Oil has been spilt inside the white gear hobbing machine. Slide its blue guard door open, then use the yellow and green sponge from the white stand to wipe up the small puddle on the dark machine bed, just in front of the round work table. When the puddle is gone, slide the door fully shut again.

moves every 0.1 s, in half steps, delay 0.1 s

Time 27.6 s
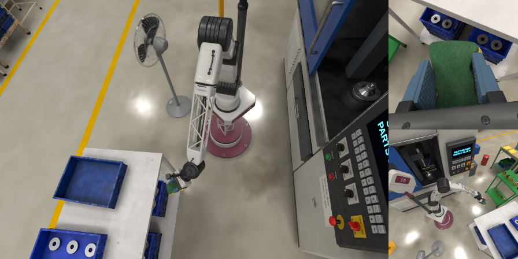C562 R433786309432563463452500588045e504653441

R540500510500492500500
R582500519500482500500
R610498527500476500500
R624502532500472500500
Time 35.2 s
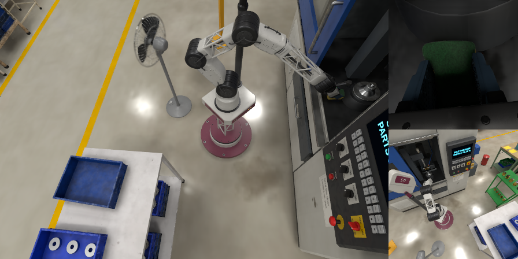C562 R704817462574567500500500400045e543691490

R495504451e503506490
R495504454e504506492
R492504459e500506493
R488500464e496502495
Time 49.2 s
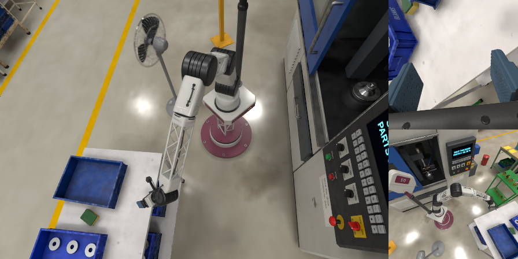C562 R396791294422563496546562563084e484672413

R629498528478502497500
R629496528476502495500
R629494528476500495500
R630496530478500494500
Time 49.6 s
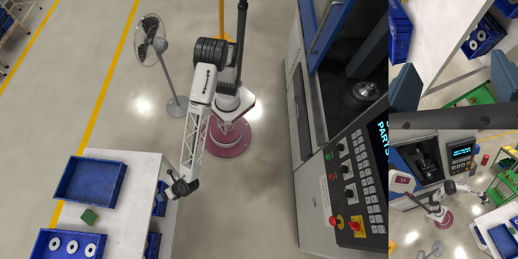C562 R427790301424563484549572550084e501664428

R630496530480500493500e551472554
R630496527478498491500e548474554
R630494527478496491500
R630496530480496490500
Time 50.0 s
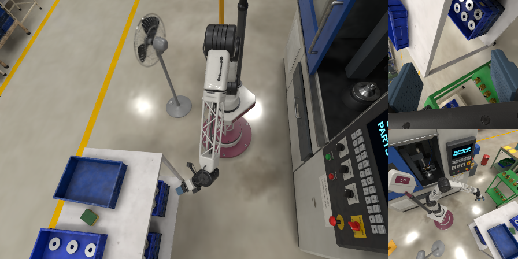C562 R451789307427563475551576540084e509660437

R629496528483496490500
R630496527483494490500
R632496526482494489500
R630494527483492488500
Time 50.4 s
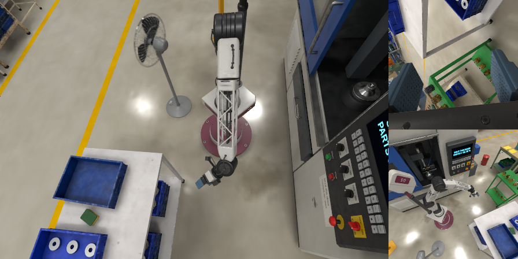C562 R478788313432564464555577531084e517657450

R630496527483492488500
R632494529483490488500
R632496529486490488500
R632494529488488487500
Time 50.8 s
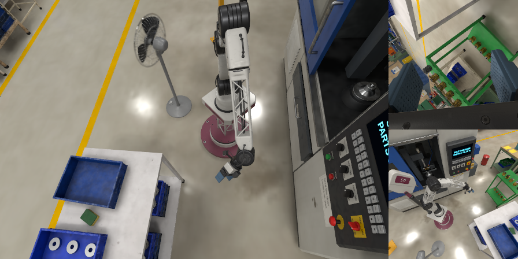C562 R506787319440564452560576525084e523655462

R631496531488488487500
R630494537489486486500
R628494541489484486500
R627494545489484486500
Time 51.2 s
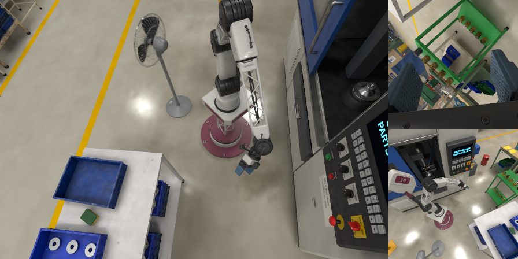C562 R533786327451564441565572524084e526655472

R621496547492484486500e502494539
R608496547493486488500
R588496541494488489500
R554496525498492494500
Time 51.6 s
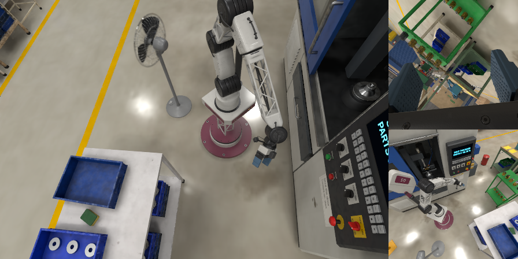C562 R558785338464564432569567527084e526654482

R520498507
R503498498500498500500
hold
hold
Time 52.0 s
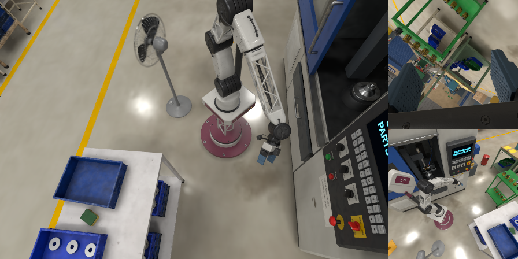C562 R561785339466564431569567528084e526654483

R536498521498494494474
R571498544496488491500
R593496563496484488500
R601496574495482486500
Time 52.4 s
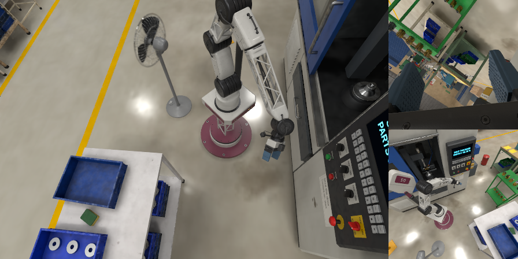C562 R571785345472564428570565531073e525655486

R605494583496480485500
R603494590498480484500
R598494597498478484500
R591496604498478484500
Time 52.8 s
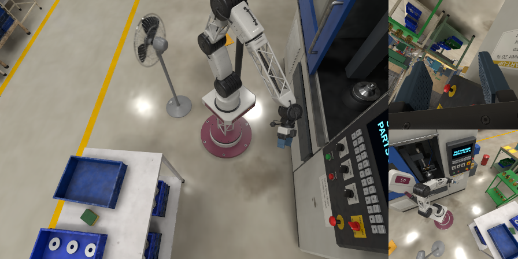C562 R592783363489564424572558539058e520655496

R585496609501478484500e453502538
R580494613501476484500e450500533
R573494617502476483500
R567494622504476485500
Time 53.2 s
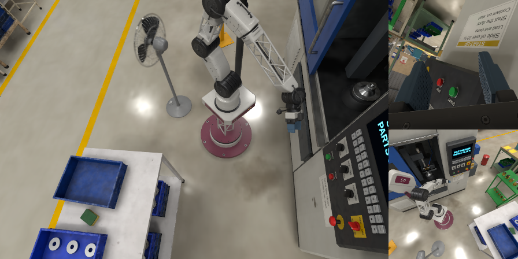C562 R611782389511564424570549551058e507657505

R558496627504476485500
R552496629504476485500
R545496629505476486500
R541494627506474488500
